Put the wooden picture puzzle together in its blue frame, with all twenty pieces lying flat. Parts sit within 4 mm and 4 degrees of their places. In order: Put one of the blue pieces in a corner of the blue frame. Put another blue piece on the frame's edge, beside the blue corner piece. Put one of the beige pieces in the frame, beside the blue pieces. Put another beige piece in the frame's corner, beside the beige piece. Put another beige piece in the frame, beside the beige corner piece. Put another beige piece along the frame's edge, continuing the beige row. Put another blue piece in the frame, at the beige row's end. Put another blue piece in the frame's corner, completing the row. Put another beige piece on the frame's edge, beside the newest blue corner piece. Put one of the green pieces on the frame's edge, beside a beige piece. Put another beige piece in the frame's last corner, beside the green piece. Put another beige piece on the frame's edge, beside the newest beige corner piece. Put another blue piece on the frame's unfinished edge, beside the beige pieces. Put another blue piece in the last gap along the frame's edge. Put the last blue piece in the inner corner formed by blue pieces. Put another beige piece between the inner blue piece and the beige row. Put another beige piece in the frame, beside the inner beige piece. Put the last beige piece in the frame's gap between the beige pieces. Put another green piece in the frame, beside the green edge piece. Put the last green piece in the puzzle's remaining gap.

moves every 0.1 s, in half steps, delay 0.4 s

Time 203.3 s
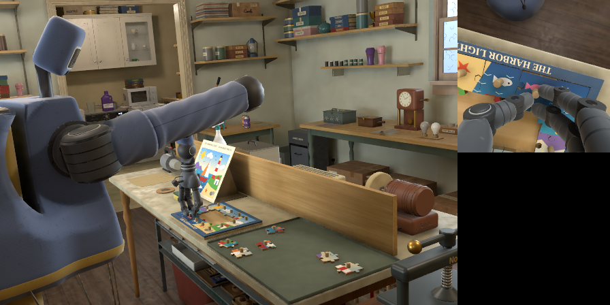C511 R452655717499600501436498577000t500489675i515516678m485507676e511529635

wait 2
R498500501
R498502501t500501500i500497499
Ri500499500
R498504501t500499500i500501500m500501500
Rt500497500i500502500m500503500
R498502501t500496500i500504500m500504500
R498496499t500495500i500505500m500505500
R498488499t500495501i500505501
R499472498t500496501i500502501m500505501
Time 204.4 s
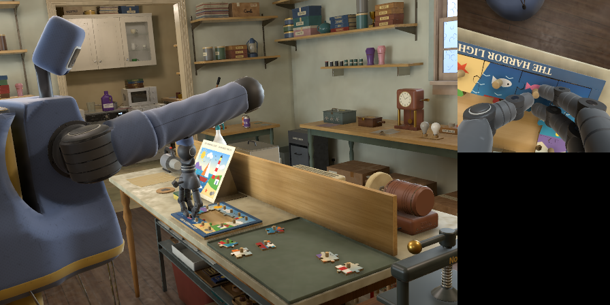C511 R452655717499600501436499577001t500489675i515516677m485507676e511530635

R505456496500498500500t500497501i500499500m500505501
R527442484500492500500t500497501i500498500m500505501
R551432469500486500500m500504501e527446449
R576436453500476500500
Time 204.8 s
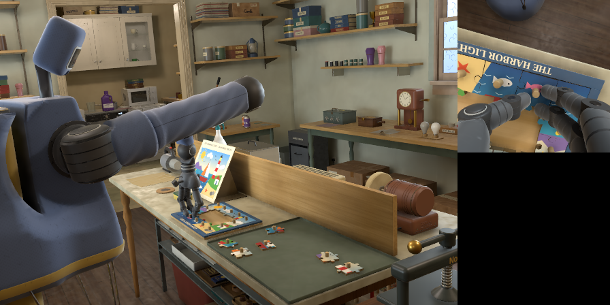C511 R452654717499600501436498577010t500484675i515521678m485512676e512529635

R593448446500468500500
R602464441498462501500
R605478438498458501500t500499500e542470413
R605488438498454499500e536474417
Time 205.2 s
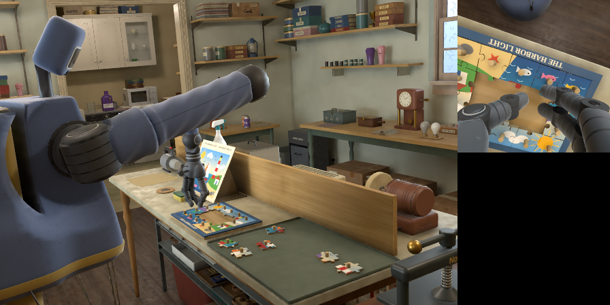C511 R461641712499600502430498571015t500481676i515519678m485518677e515520627

R603490439499454498500e532480418
R605494438499454498500e531484418
R606498436499454498500e529488419
R605508437498458501500e526496424
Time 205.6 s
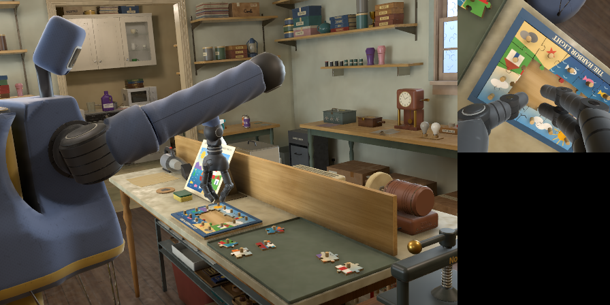C511 R484635698498600501412498547016t500480676i515519678m485518678e526512607

R603516439498462501500e524504431
R595528446499468498500e521512442
R584538451499476498500e520520453
R564546461499488498500e518530468
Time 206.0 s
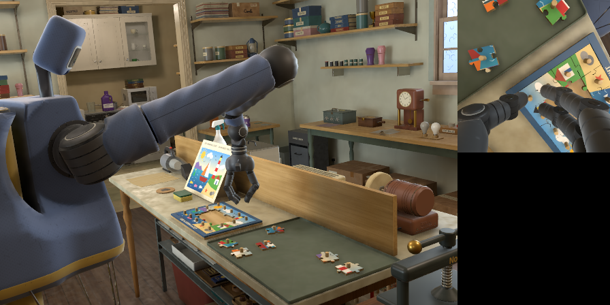C511 R508634684499600501401498514016t500480676i515519678m485518678e533508588

R542548473501496498500e513530482
R523542485e510530493
R509528495499500498500
R500514500
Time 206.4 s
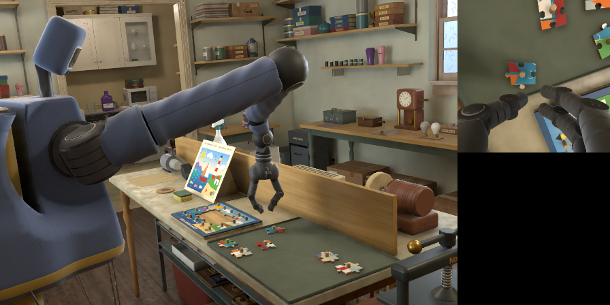C511 R528642672498600500400498492016t500480676i515519678m485518678e538509574

hold
hold
hold
hold
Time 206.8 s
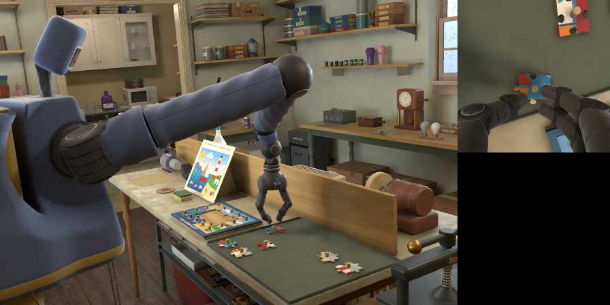C511 R533651669498600500400498491016t500480676i515519678m485518678e540515572

hold
R496496501
hold
R496496501
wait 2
R500504500
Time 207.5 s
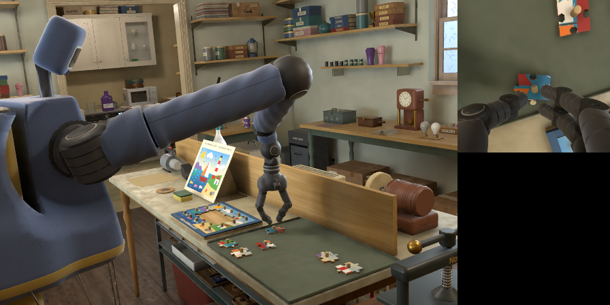C511 R533651669499600500400499491016t500480676i515519678m485518678e540515572

R501512502
R501516502
R498518501
R496516499
R498512499
R498508501
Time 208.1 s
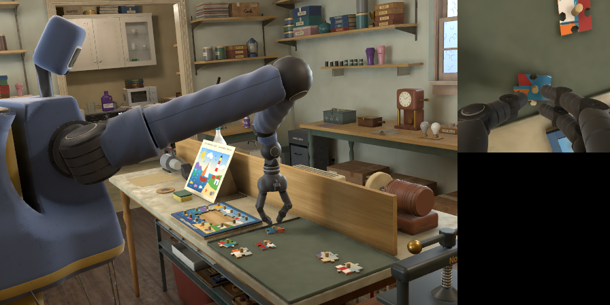C511 R533652669499600500400499491016t500480676i515519678m485518678e540516573

R498504501t500503500i500497500m500497500
R498500501t500504500i500496500m500496500
Ri500496500m500496500
Rt500504500i500501500m500496500
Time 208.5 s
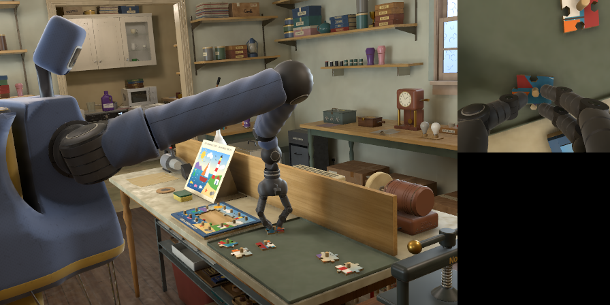C511 R533656669499600500400499491016t500480676i515519678m485518678e541519573

Rt500504500i500501500m500496500
Rt500504500m500496500
Rt500504500m500496500
Rt500504500m500496500
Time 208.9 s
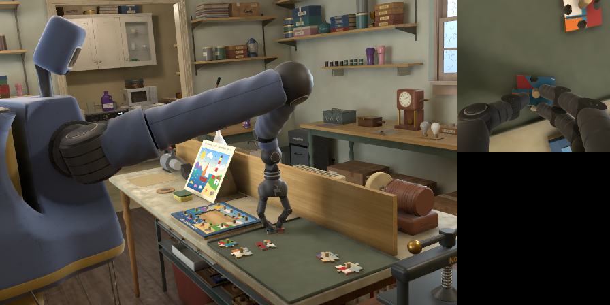C511 R533657669499600500400499491011t500483676i515517678m485515678e541519574

Rt500504500m500496500
Rt500499500i500499500m500501500
Rt500502499i500497499m500499499
Rt500503499i500495499m500498499
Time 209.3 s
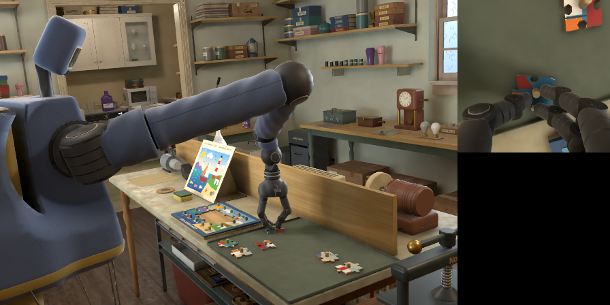C511 R534657669499600500400499491005t500487676i515518678m485511678e541519574

Rt500503499i500496499
R498494499t500503499i500496499
R498488499t500503499m500499500
R498480501m500499500
R496474501i500496499
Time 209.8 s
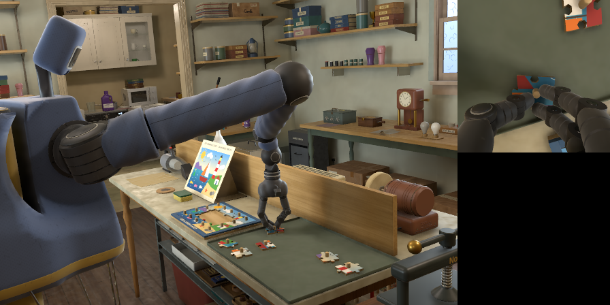C511 R534657669499600500400499491000t500490676i515517678m485507677e541519574

R496472501t500503499
R496474501e496484499
R496482501e498490499
R498488501
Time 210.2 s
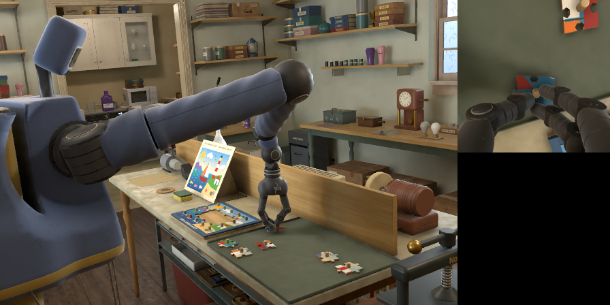C511 R534654669499600500400499491000t500490676i515517678m485506677e541518573

R498494501
hold
hold
hold
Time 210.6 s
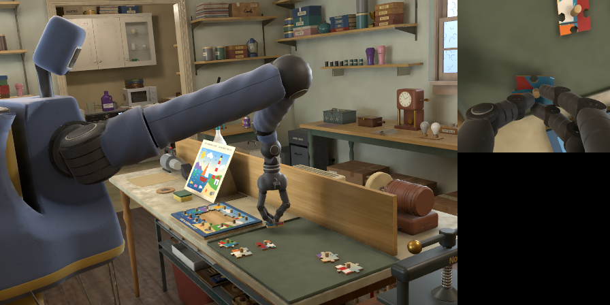C511 R533650669499600500400499491000t500490676i515517678m485506677e540515572

R492480502
R486462508499502498500
R469446522499510498500
R450440535500522500500e485474527
R432446553500534500500
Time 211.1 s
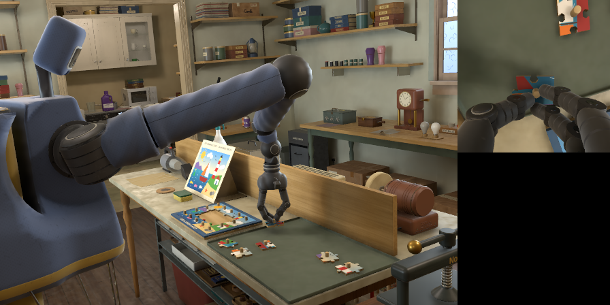C511 R533650669499600500400499491000t500490676i515517678m485506677e540515572

R414458564498544501500
R407474568498552501500
R405486569500556500500e478514577
R405494569500560500500e475516580
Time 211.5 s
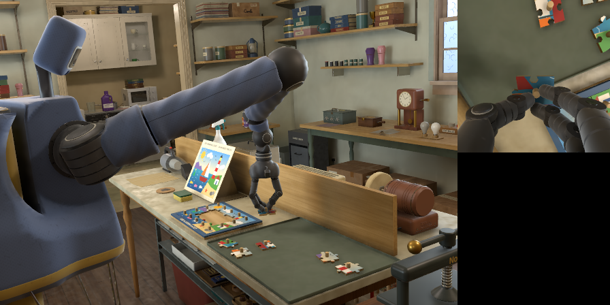C511 R525638676499600501400499503000t500490676i515517678m485506677e537509575

R405496569500562500500e475526580
R403502569500562500500e470528584
R403508569501558502500e455502588
R403518569501556502500e449500590
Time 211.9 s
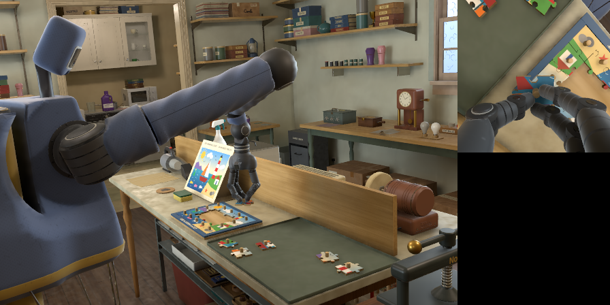C511 R505633691500600500410500543000t500490676i515517678m485506677e533509590

R407524566502550499500
R415534560502540499500
R427542550500528500500
R447546538502516499500
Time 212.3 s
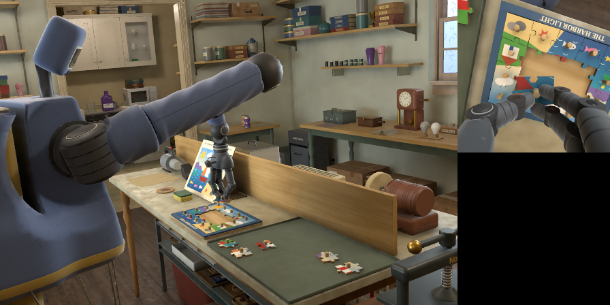C511 R485635707499600500438500579000t500490676i515517678m485506677e524512610

R462546528e483536534
R477538513e490528522
R489526505e497524511
R496514501e501516504
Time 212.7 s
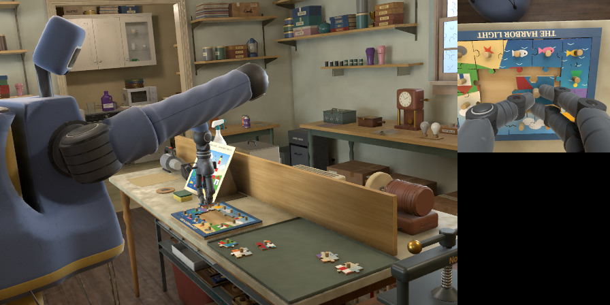C511 R468644719500600500462500592000t500490676i515517678m485506677e515519627

Re502506499
hold
hold
hold
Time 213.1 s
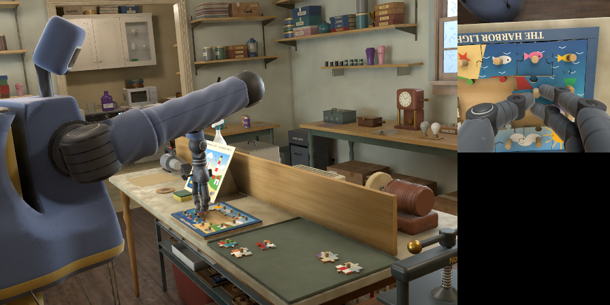C511 R464651722500600501463499593000t500490676i515517678m485506677e512525633

R498500501501500502500
R498504501502500501500
R498504501
R498502501
R498502501
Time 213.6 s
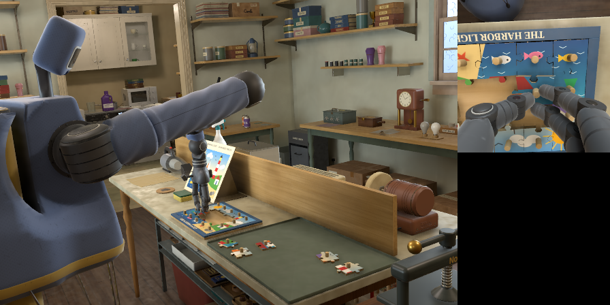C511 R464652722500600501463499593000t500490676i515517678m485506677e512525633

R498502499
R498504499
R498504501
R498506501
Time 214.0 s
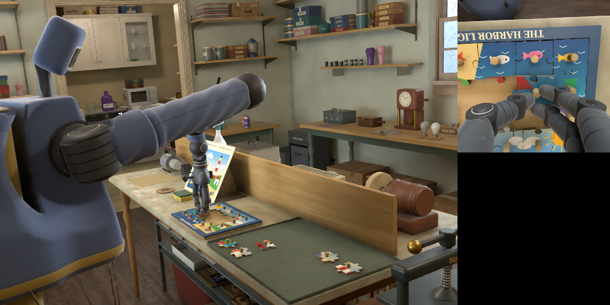C511 R464653722499600502463498593000t500490676i515517678m485506677e513526632

R498506501
hold
hold
R496500501
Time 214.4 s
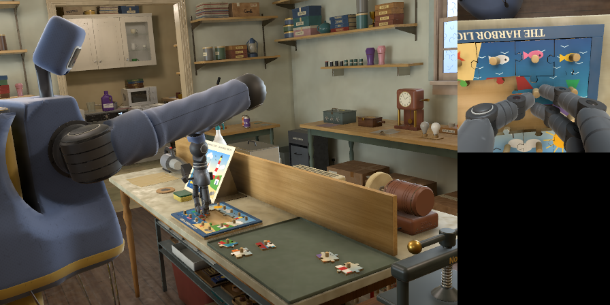C511 R464654722499600502463498593000t500490676i515517678m485506677e513527633

R496502501
R498504501t500501500i500499500
Rt500499500i500501500m500501500
Rt500497500i500502500m500503500
R498502499t500496500i500504500m500504500
R498498499t500494500i500505500m500505500
R498490499t500490501i500508500m500510500
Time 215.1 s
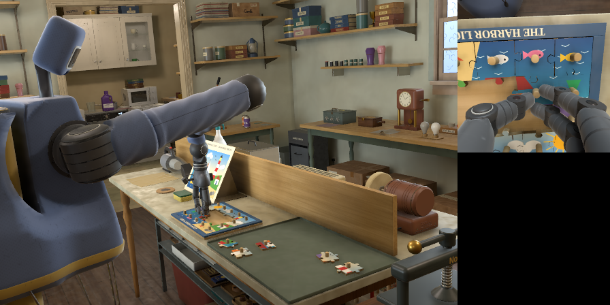C511 R464655722499600502463498593000t500490676i515517678m485506677e513528633

R499474498t500489501i500506500m500509501
R504458493t500495501i500501500
R520444475i500496500e516462468
R537436454t500501500i500494500e527454449
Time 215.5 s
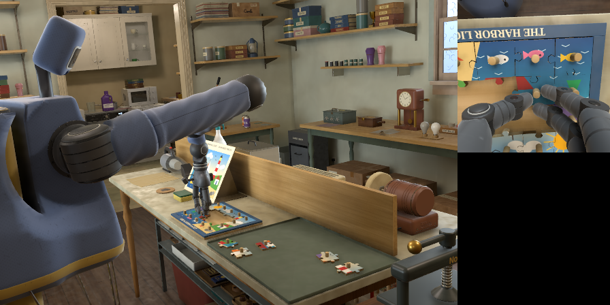C511 R464655722499600502463498593007t500486675i515521678m485510677e513528633

R556436434t500501500m500501500e541456426
R570446419498502501500
R579460413
R580474408498502501500e548482401
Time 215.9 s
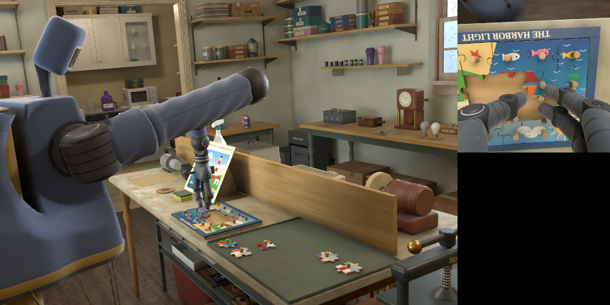C511 R468645718500600503463498593019t500479677i515522678m485518678e515522628

R580484408498502499500
R578488409498502499500
R580494408498504501500e538500395
R581496406498504501500e534498392
